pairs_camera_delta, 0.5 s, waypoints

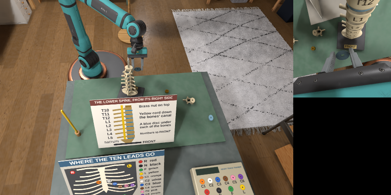R -53 -175 1053, 0 85 53, -100 4 -7, 40. Base. Camera 989, 4 -53 -84

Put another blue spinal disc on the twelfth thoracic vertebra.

position x=-26 y=-48 z=-190 rotation rx=-0.6 ry=+6.6 rz=+10.6 grip=-5 | base forward=+0 left=+0 turn_left=+0.0
